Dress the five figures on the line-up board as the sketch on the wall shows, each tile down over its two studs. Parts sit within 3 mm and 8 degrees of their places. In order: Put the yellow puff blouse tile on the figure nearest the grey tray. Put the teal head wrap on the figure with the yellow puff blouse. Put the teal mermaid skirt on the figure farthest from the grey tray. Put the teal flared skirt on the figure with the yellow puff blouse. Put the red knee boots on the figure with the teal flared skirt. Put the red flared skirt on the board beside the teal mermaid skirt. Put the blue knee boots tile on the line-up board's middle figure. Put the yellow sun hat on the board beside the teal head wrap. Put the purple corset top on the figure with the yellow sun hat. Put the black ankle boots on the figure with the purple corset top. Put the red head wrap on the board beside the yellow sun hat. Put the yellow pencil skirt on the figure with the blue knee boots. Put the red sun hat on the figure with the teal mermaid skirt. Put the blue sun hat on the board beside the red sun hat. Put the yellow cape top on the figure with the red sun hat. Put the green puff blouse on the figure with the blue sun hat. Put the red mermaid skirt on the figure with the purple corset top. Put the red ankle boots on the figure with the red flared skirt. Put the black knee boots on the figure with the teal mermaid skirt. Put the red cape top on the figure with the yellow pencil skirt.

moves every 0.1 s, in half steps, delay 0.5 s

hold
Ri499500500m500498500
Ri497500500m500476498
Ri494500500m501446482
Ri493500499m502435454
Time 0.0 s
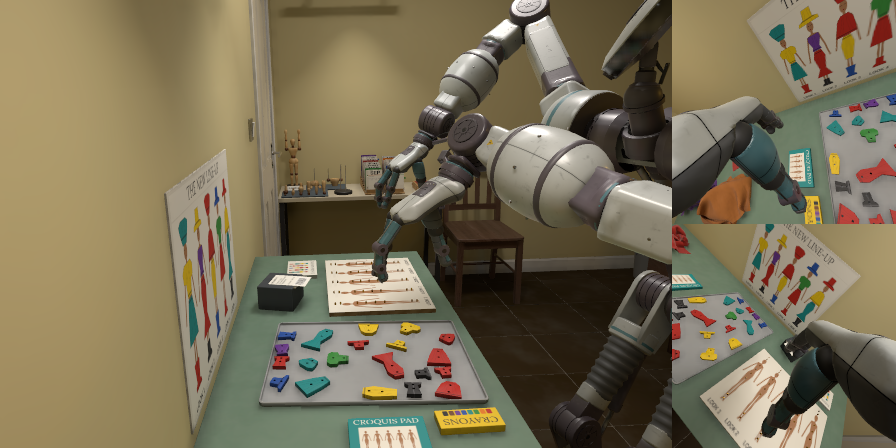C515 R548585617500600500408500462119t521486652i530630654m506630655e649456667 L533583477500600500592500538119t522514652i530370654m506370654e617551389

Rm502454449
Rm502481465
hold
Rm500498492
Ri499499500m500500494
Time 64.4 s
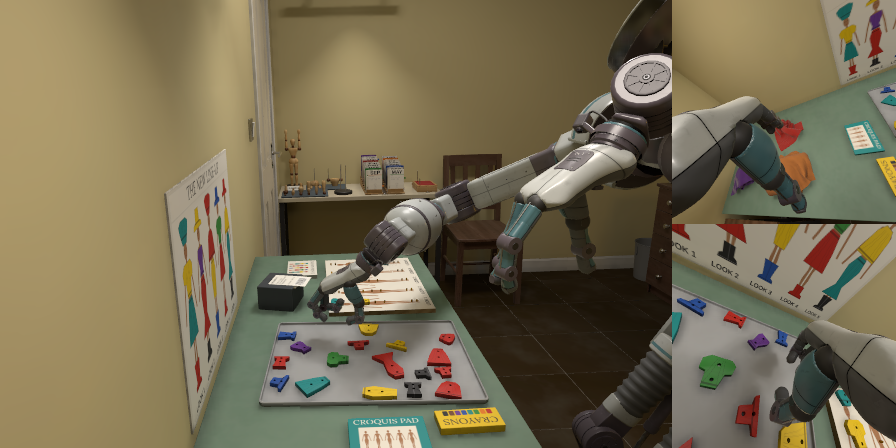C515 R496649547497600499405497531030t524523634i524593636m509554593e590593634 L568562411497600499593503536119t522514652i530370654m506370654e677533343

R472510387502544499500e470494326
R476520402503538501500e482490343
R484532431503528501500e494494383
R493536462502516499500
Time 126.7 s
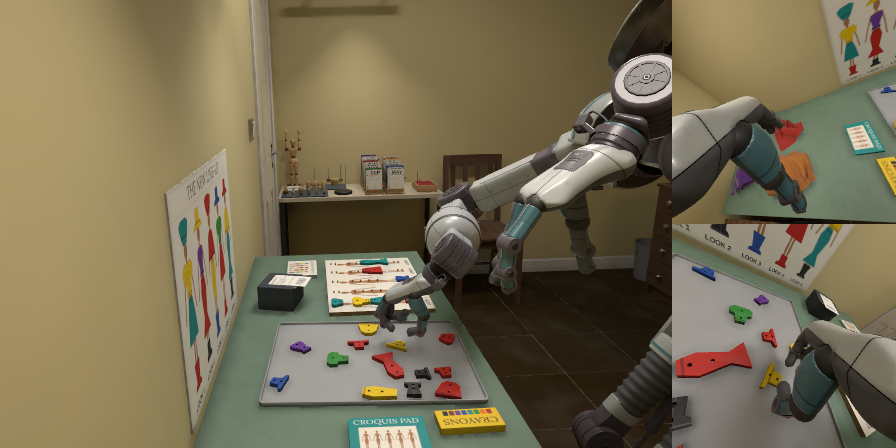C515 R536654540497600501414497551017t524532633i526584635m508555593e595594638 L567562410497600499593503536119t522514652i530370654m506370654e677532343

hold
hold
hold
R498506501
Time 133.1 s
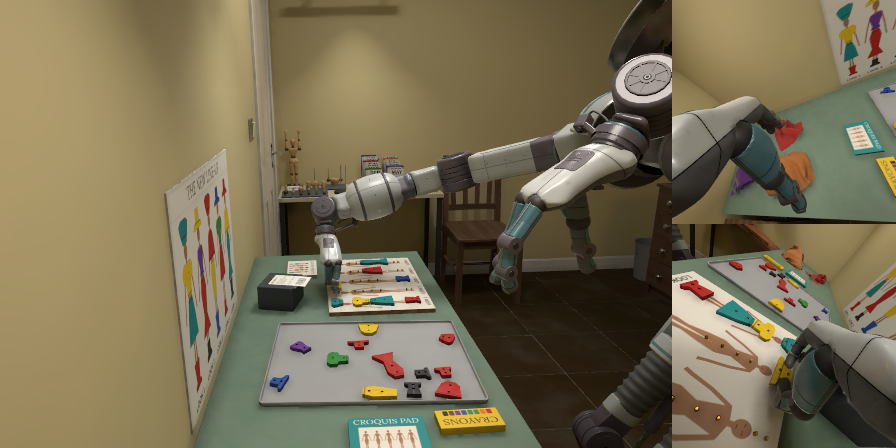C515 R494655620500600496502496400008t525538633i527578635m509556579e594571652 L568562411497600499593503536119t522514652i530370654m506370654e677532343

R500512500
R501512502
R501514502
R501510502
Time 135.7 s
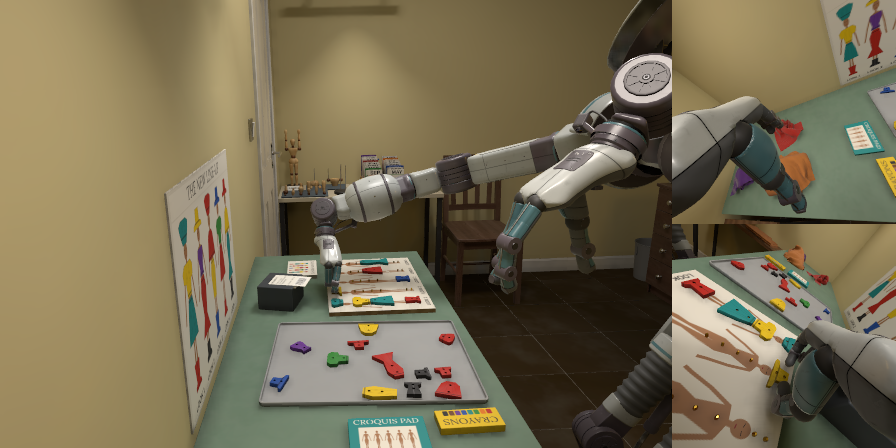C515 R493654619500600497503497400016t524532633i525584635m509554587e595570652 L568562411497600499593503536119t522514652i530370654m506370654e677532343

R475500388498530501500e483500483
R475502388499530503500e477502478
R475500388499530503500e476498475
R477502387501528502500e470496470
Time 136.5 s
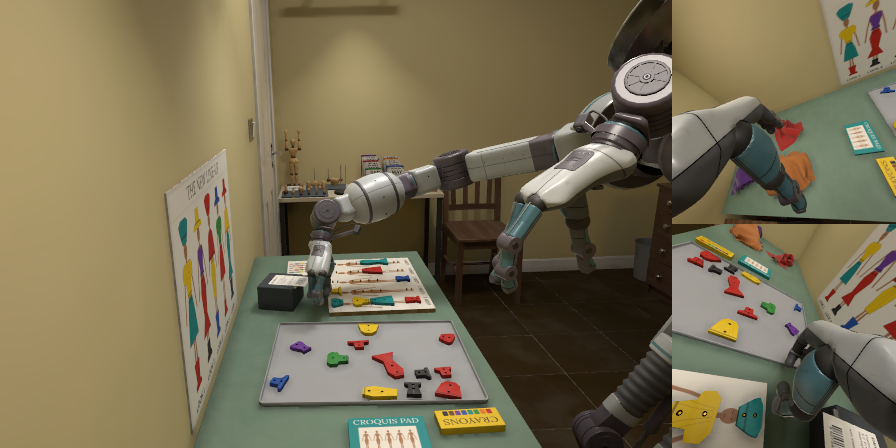C515 R484649579499600497467497406016t524532634i526583635m509555593e589568648 L568561411497600499593503536119t522514652i530370654m506370654e677532343

R477514400501526502500
R480524416501522502500e464498447
R486532443501514502500e474502458
R494532470499508503500
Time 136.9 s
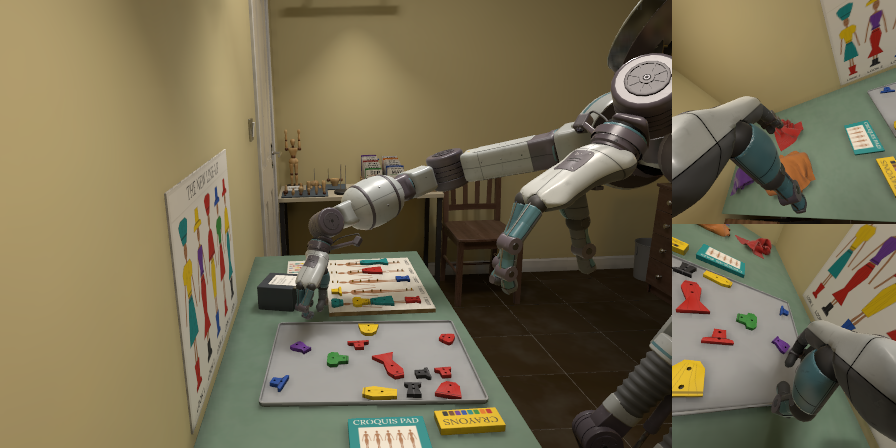C515 R480649560499600497452497413016t524532634i526583635m509555593e584567642 L568562411497600499593503536119t522514652i530370654m506370654e677532343

R497528492
R500518500
R500508500500500500500
hold
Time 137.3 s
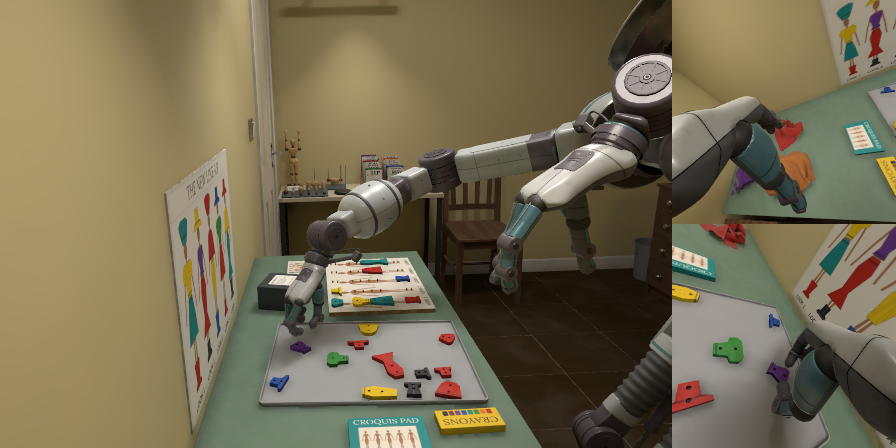C515 R476651540498600497437497423016t524532634i526583635m509555593e576566631 L568562410497600499593503536119t522514652i530370654m506370654e677532343

hold
hold
hold
R501506497
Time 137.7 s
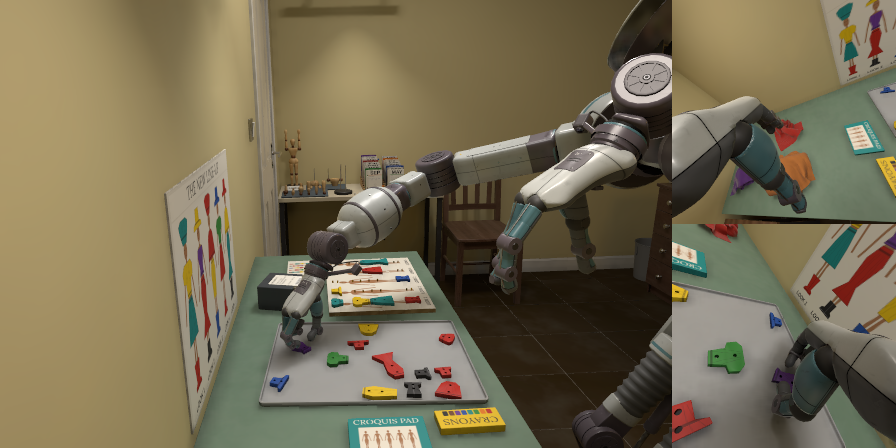C515 R475657536497600497434496425016t524532634i526583635m509555593e574568628 L568562411497600499593503536119t522514652i530370654m506370654e677532343

R501514497
R501518497
R500516500
R500514500
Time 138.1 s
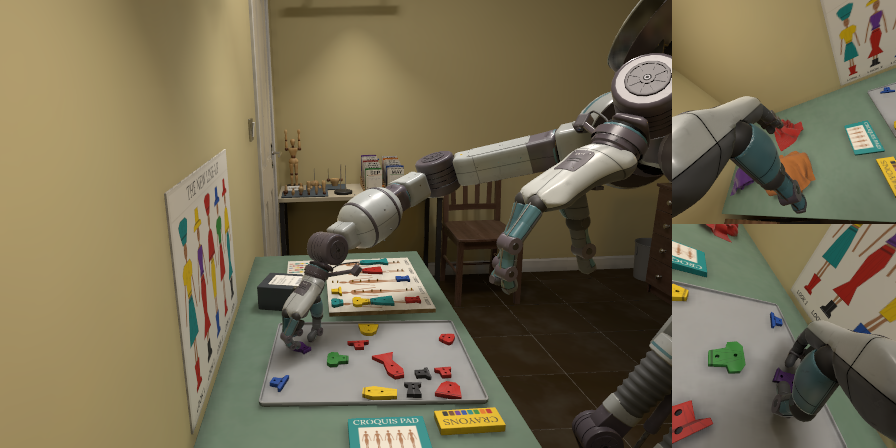C515 R475657536498600497434496425016t524532634i526583635m509555593e574568628 L568562411497600499593503536119t522514652i530370654m506370654e677532343

R500514500t500502500i500499501
R500512500t500501499i500499500
R500508500t500503499i500497499m500500498
Rt500505498i501495498m500499496
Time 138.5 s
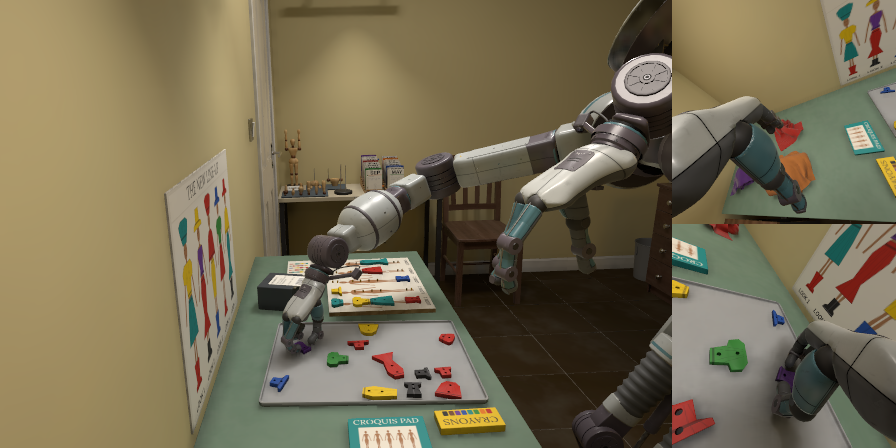C515 R475659535498600497434496425016t524532634i526583635m509555593e574569627 L568562411497600499593503536119t522514652i530370654m506370654e677532343

R500508500t500506498i501495498
Ri501496499m500500496
Rt500503500i500497500m500500496
Rt500503500m500500496
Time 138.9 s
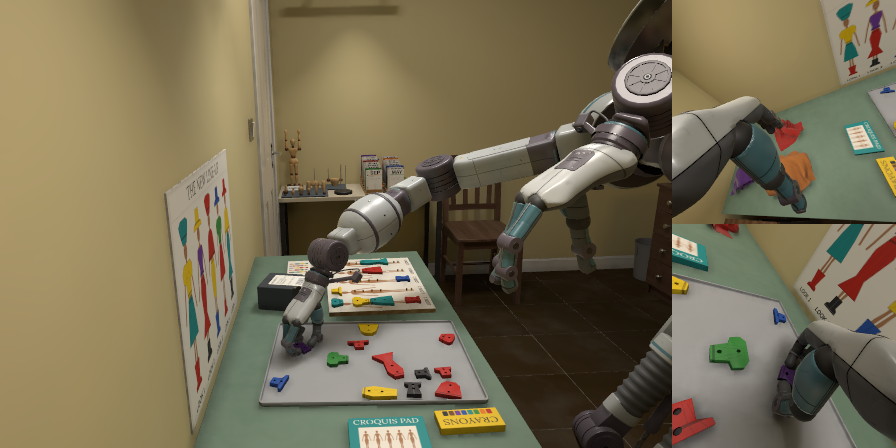C515 R475661535497600497434496425014t524533633i526582635m509555593e574570626 L568561411497600499593503536119t522514652i530370654m506370654e677532343

Ri500497500m500500496
Rt501504500i501496500m500500496
Ri501496499m500500496
R501506502t501505499i501495499m500500496
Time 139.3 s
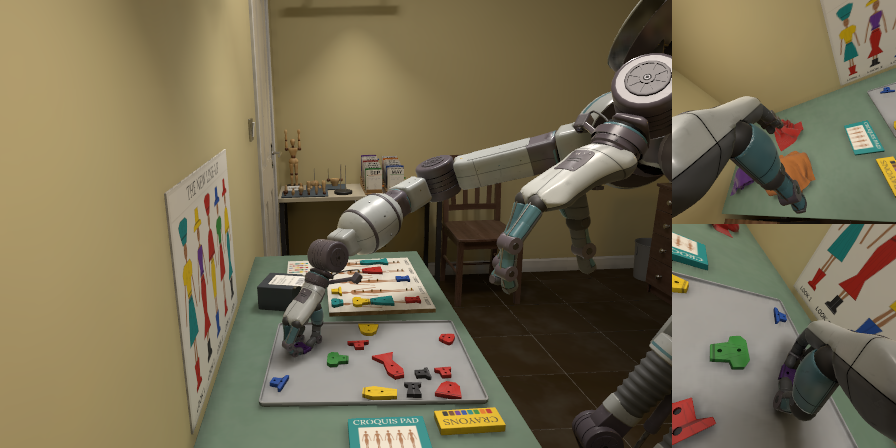C515 R475662535498600497434496425007t524538631i527578633m509554588e574571626 L568562411497600499593503536119t522514652i530370654m506370654e677532343

R501504502
R501494502m500501498
R501480502
R504460511500498500500e503472520
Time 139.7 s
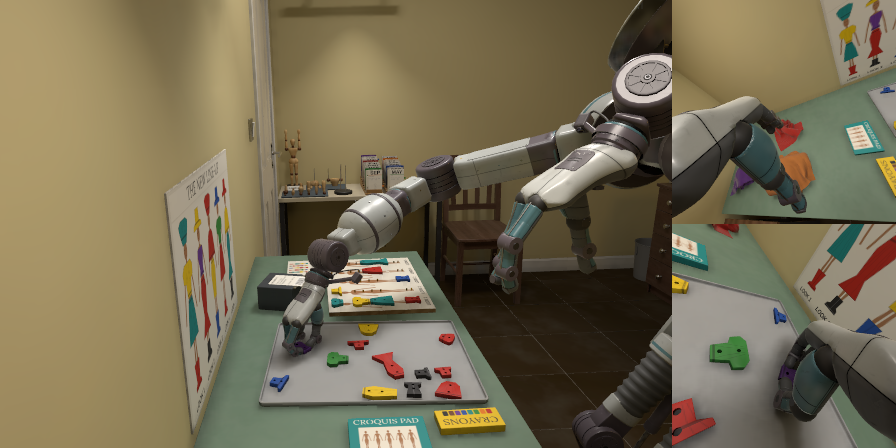C515 R475662535497600497434496425007t524538632i527577634m509554583e574571626 L568562411497600499593503536119t522514652i530370654m506370654e677532343

R511448526500494500500t500506498i500495498m500501500
R528450554500486500500
R540460581500480500500
R549476601499476498500e555494578
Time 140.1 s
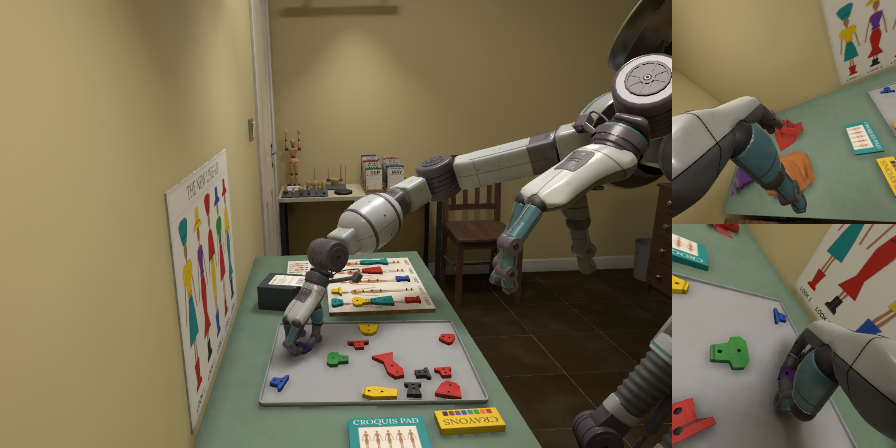C515 R475661535498600497434496425007t524539632i527577635m509555579e574570626 L568562411497600499593503536119t522514652i530370654m506370654e677532343

R552488609499474498500e559500575
R552496611499472498500e560506568
R552500611499472498500e560508561
R552500609499472496500e557504554
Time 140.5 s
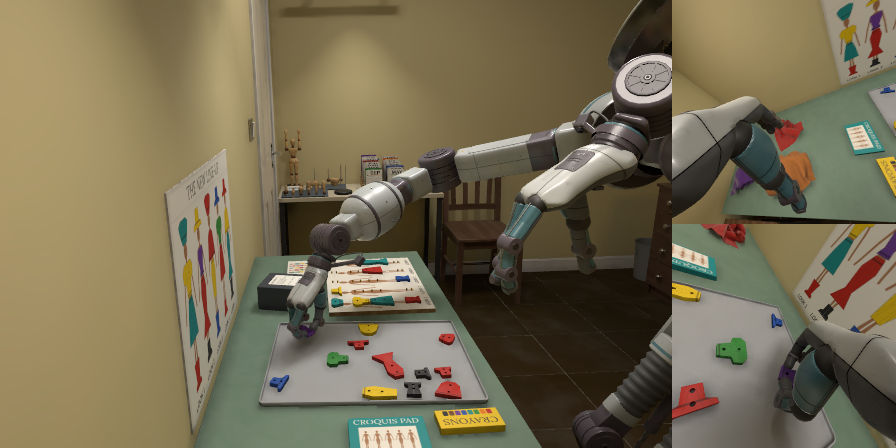C515 R479652542497600497439496421007t524539632i526577635m509556579e577565633 L568562410497600499593503536119t522514652i530370654m506370654e677532343

R554502610499472496500e556504550
R552500611499472498500e553500547
R552500611499472498500e552498543
R552500611499472498500e547496536
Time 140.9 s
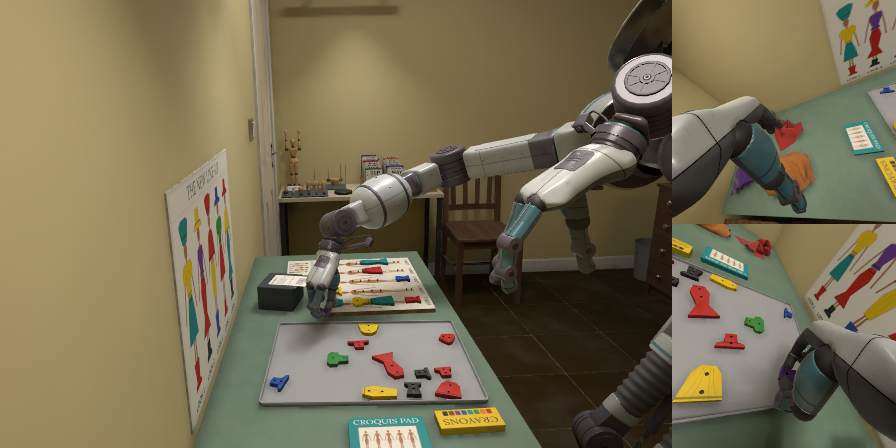C515 R488649564497600497454496411007t524539632i526577635m509556579e588565648 L568561411497600499593503536119t522514652i530370654m506370654e677533343

R552502611501472497500e544494533
R551502612501474497500e541492530
R553506606501474497500e537494527
R545510596499476498500e530496519
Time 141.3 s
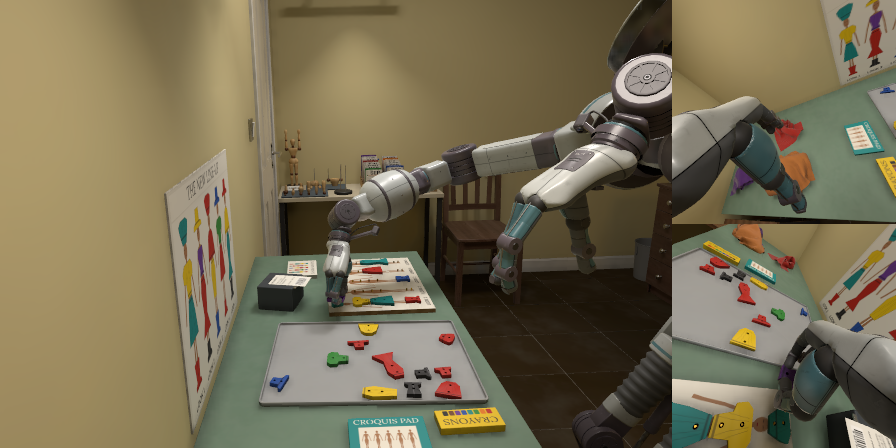C515 R499649586498600496471496404007t524539632i526577635m509556579e600566659 L568562411497600499593503536119t522514652i530370654m506370654e677533343

R537522580499480498500
R525532551501488497500
R511532524501494497500
R502522506
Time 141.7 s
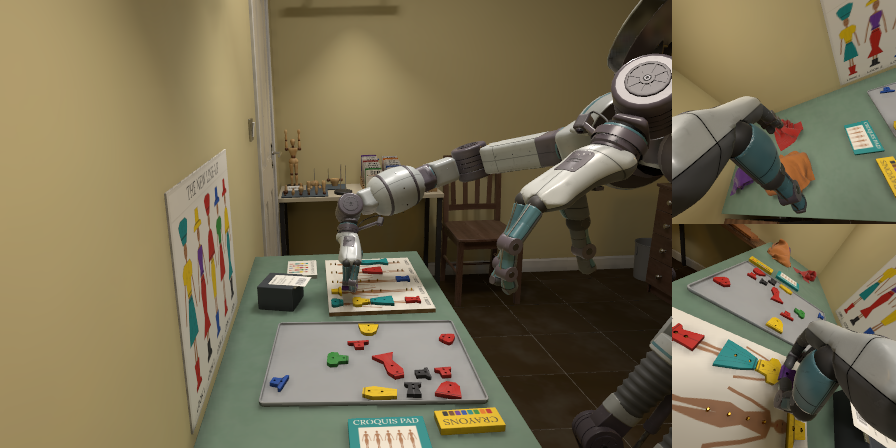C515 R509649607499600496489496401007t524539632i526577635m509556579e610565666 L568562411497600499593503536119t522514652i530370654m506370654e677533343

R500514500
hold
hold
hold
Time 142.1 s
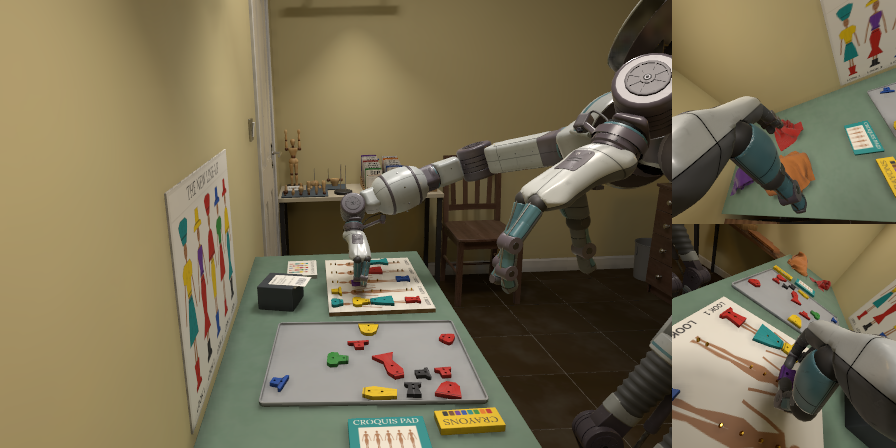C515 R516654621500600496501496400007t524539632i526577635m509556579e615565669 L568562411497600499593503536119t522514652i530370654m506370654e677532343

hold
hold
R502502499
R503504501500502500500
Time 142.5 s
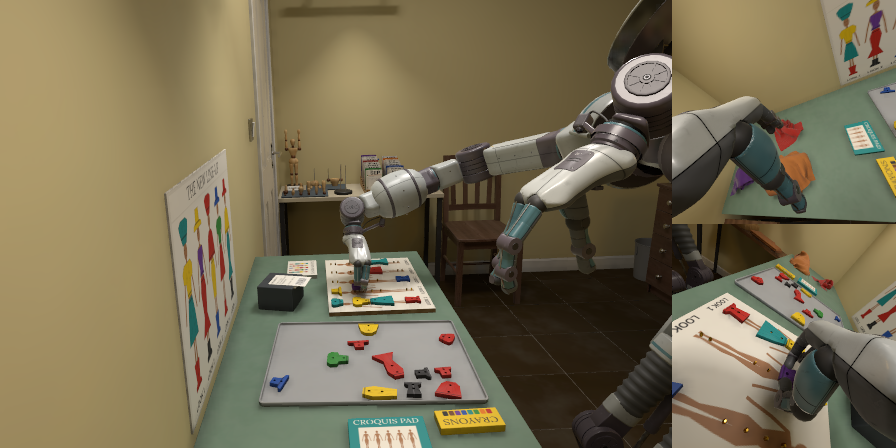C515 R516656621500600496501496400007t524539632i526577635m509556579e614566668 L568562411497600499593503536119t522514652i530370654m506370654e677532343

R503508501
R500510500
R499512498
R500512500
R501512502
R501510502
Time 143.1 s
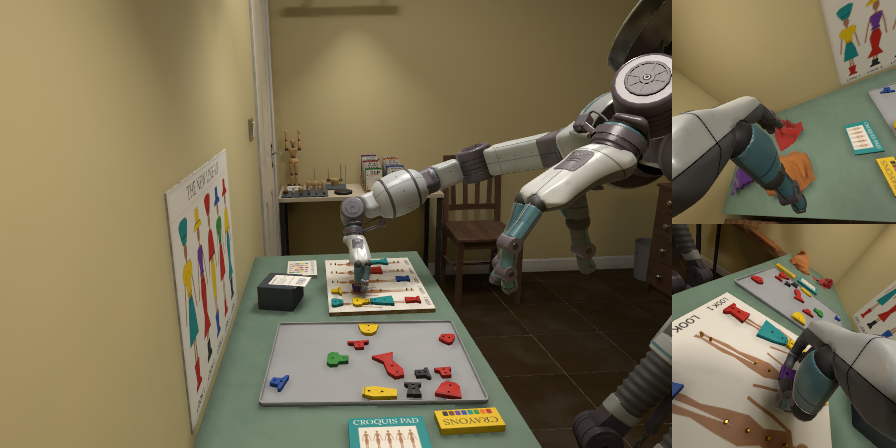C515 R516656621500600496501496400007t524539632i526577635m509556579e614566669 L568562411497600499593503536119t522514652i530370654m506370654e677532343

hold
hold
Rt501503499i501497499
Rt501500500i500499500
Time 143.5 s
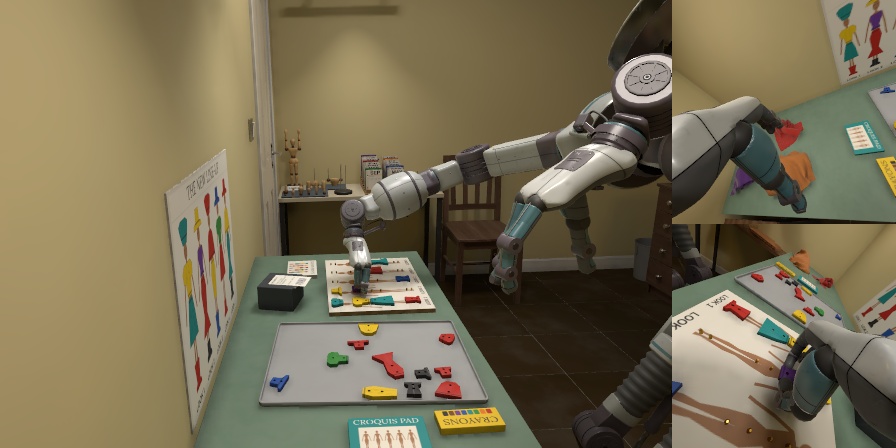C515 R516659621500600496501496400007t524539632i526577635m509556579e614567668 L568562410497600499593503536119t522514652i530370654m506370654e677532343

Rt500499500i500501500
hold
Rt500499500i500502500
Rt500498500
Rt500495500i499504500
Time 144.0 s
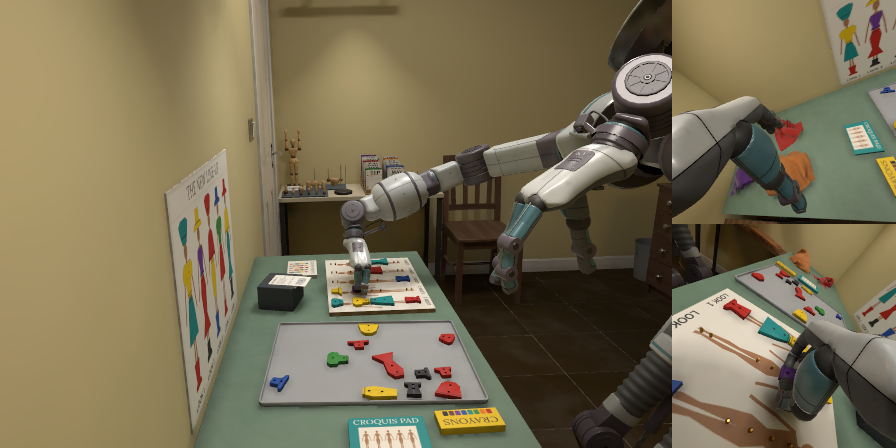C515 R516659621500600496501496400007t524539632i526577635m509556579e614568668 L568562410497600499593503536119t522514652i530370654m506370654e677532343

Rt500494501i499505500
Ri499505501
Rt500497501
R500496500
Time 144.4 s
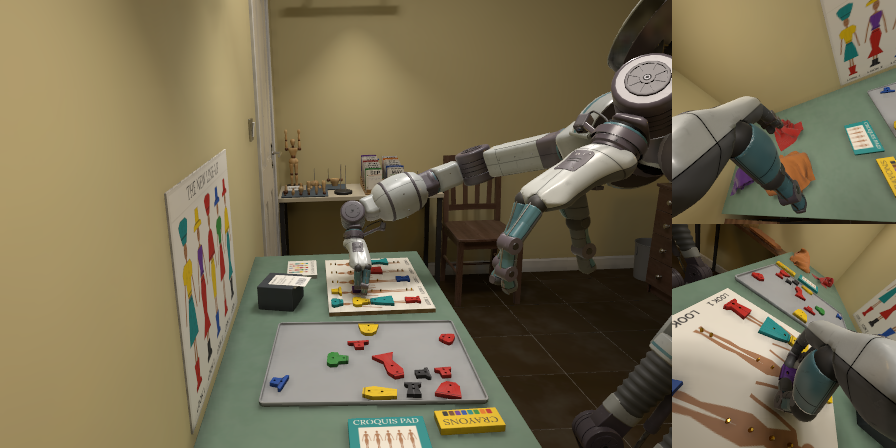C515 R516659621500600496500496400009t524538632i526579634m509556579e614568668 L568562411497600499593503536119t522514652i530370654m506370654e677532343

R500484500t501499501i500500501m500499514
R502468493t501503500i501497499m500498511
R503456480t501506499i501494498m500500504e506476511
R508456452t500500501i499500500m500500504e503476509
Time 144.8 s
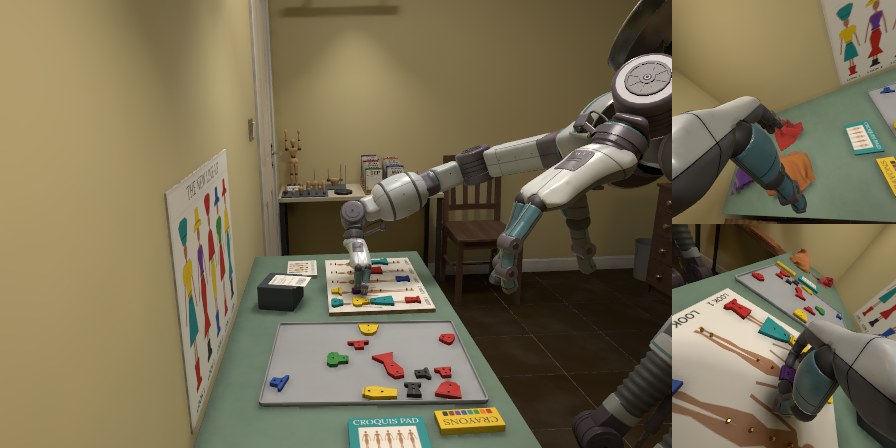C515 R516659621500600496501496400015t524534632i526583634m509556579e614568668 L568562411497600499593503536119t522514652i530370654m506370654e677532343

R516466420500498500500i499502501e502484506
R522480396e497496499
R525492385500498500500t500499500e492502494
R524498383500498500500e483504489
